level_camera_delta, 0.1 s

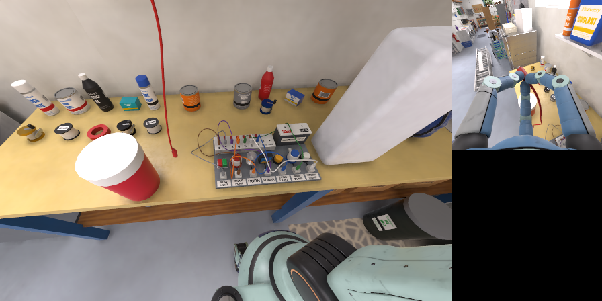R -114 -181 236, -94 22 24, 33 56 76, 4, tips 0 -14 147, 8 2 140, -8 1 141. Base. Head -5 55. Camera 639, 0 82 58, 100 0 0

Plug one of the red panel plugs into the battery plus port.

R501500500500500500497t500506497i484495490m515495490 B500501501
